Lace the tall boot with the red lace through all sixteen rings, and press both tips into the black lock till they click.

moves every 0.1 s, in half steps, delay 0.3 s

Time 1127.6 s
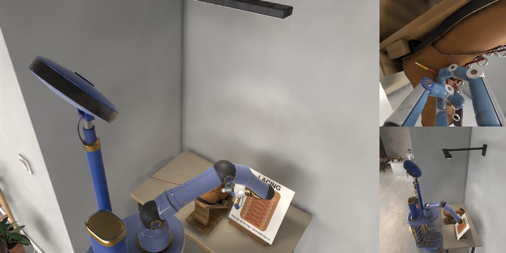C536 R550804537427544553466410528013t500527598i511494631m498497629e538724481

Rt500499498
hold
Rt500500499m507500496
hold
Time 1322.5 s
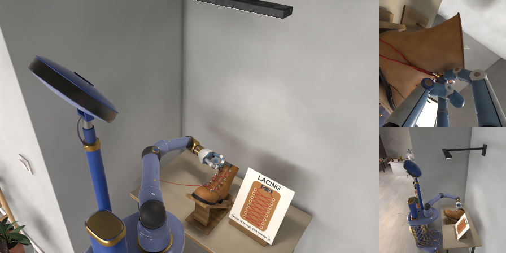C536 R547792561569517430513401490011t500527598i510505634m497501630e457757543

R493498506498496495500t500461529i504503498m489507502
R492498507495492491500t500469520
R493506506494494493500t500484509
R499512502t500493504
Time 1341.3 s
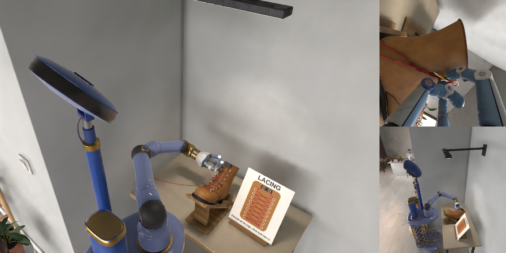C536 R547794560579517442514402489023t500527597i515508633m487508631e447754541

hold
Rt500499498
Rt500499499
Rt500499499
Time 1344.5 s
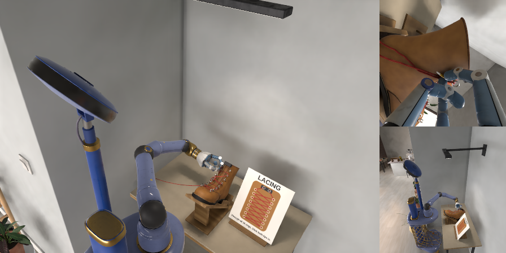C536 R547795560577518439514402489014t500527598i511506633m494503632e449754541

hold
hold
hold
Rt500500499i496498501m504499501
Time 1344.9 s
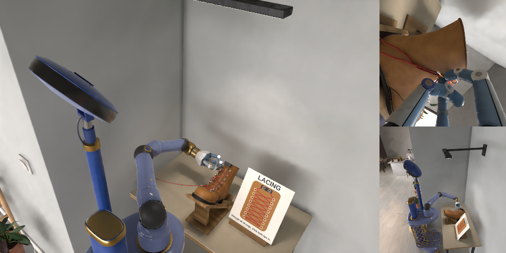C536 R545794561577518439514402489014t500527599i511506633m495502632e448754541

Rm506498496
hold
Rt500500501m506498494
Ri497500499
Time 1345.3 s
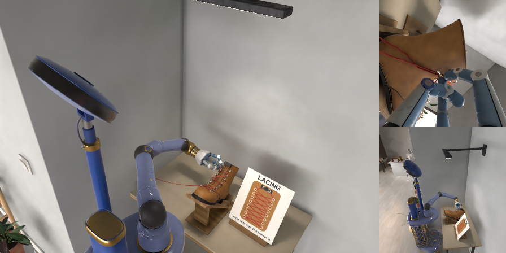C536 R545794561577518439514402489013t500527598i510505635m495502634e448754541

hold
Rt500500498
hold
hold
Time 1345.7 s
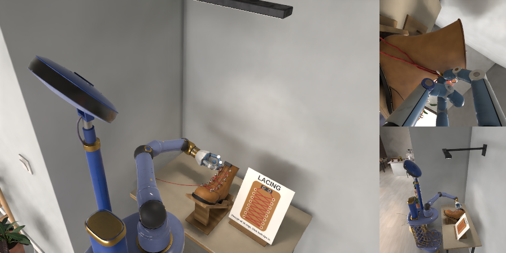C536 R545794561577518439514402489013t500527599i510504634m495501633e448754541

R492490503508498510500
R484478506519498522500
R476466509528498535500
R473460512536496542500
R469452515539496546500
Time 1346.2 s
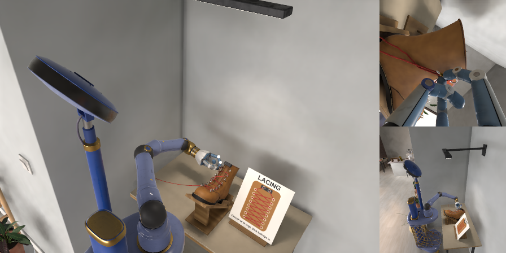C536 R544792562577524441519403485013t500527597i510504634m495501633e447747540

R465448515539498546500
R459436519538500548500
R451426522538500548500
R449422521538500548500
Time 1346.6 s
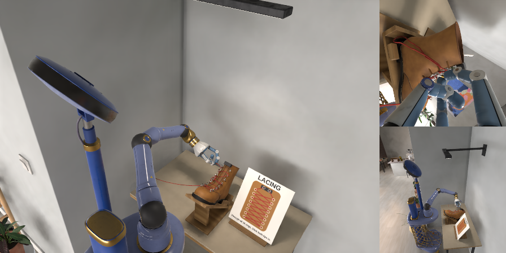C536 R538785565565560453547420463013t500527597i510506635m495499632e450722531

R449422521536502547500
R450422519531502543500
R450422519526500536500
R449420516522500530500
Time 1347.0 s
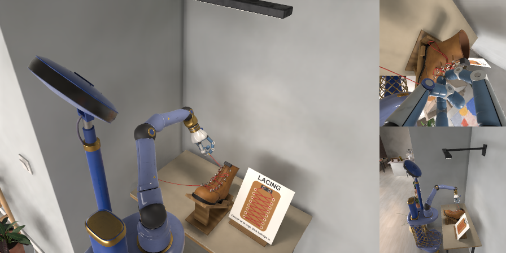C536 R527770570540588475569453445013t500527597i511508636m497499630e458703517

R450420513519502526500
R450422513519502526500
R452424514520500524500
R450424515519500517500
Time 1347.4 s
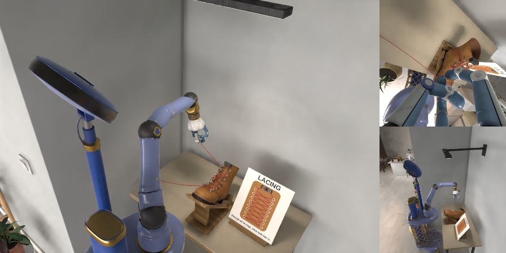C536 R515753574518598493577482439013t500527597i511508636m498498629e463695508

R448422514519500511500
R448424514521500503500t500499499
R450426513522500501500
R468452508513500499500t500499500
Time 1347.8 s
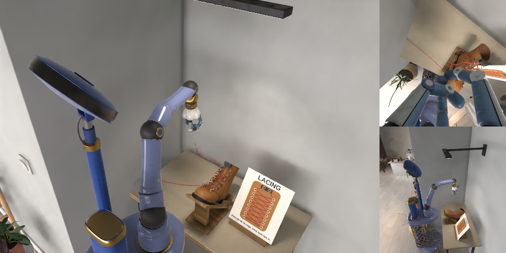C536 R504737577504600507579501438010t500527597i510506635m499499628e464691502

Rt500500501
Rt500501501
Rt500501501
Rt500501501
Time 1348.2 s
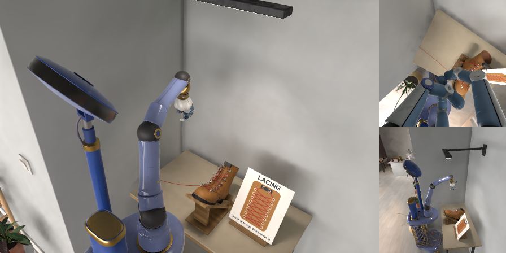C536 R496724580504598519579509439010t500526597i510506635m499499628e463688497

Rt500501502
Rt500501502
hold
Rt500499498
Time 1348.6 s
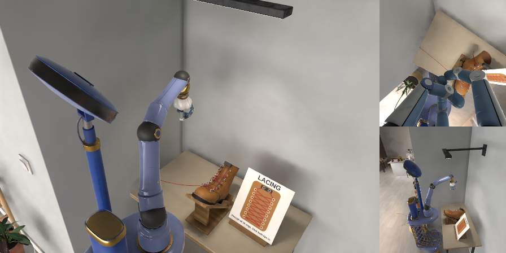C536 R496724580503598519579509439011t500527598i510506635m499499628e463689497

Rt500499499
R500498500
Rt500499499
Rt500500499
